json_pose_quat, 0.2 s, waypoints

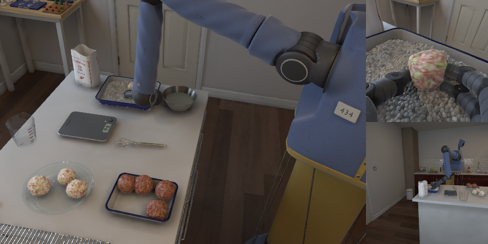R -11 -997 933, -46 -78 -42, -86 50 0, 44, tips 0 -33 176, 15 35 178, -15 31 178. Base. Camera 1088 -60 1890, -67 -40 -62, -55 83 6
{"arm": {"position": [-0.011, -0.997, 0.933], "rotation": [0.466, 0.421, -0.731, 0.268], "gripper": 0.044, "thumb": [0.000, -0.033, 0.176], "index": [0.015, 0.035, 0.178], "middle": [-0.015, 0.031, 0.178]}, "base": [0.000, 0.000, 0.000]}

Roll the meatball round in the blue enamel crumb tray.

{"arm": {"position": [-0.011, -0.998, 0.933], "gripper": 0.029, "thumb": [0.000, -0.030, 0.176], "index": [0.015, 0.030, 0.177], "middle": [-0.015, 0.032, 0.178]}}
